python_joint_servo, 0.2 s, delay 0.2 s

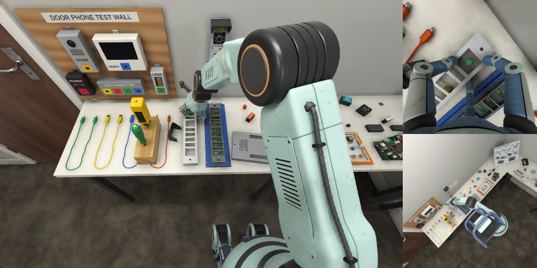R joints -20 39 92 12 21 82, 557 245 39, 27 23 -94, 31 -94 -14, 57, tips 0 -35 146, 31 18 147, -33 19 147. Torso joints 249. Base. Camera 42 209 682, 52 -1 -85, -1 -100 0
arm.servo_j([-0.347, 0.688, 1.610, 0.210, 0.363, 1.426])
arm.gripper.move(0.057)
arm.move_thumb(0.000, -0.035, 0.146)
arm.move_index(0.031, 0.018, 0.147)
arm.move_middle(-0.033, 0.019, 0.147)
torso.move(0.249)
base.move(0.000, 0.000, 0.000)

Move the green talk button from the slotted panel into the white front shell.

arm.servo_j([-0.348, 0.687, 1.608, 0.208, 0.364, 1.429])
arm.gripper.move(0.038)
arm.move_thumb(0.000, -0.025, 0.146)
arm.move_index(0.021, 0.012, 0.146)
arm.move_middle(-0.027, 0.016, 0.146)
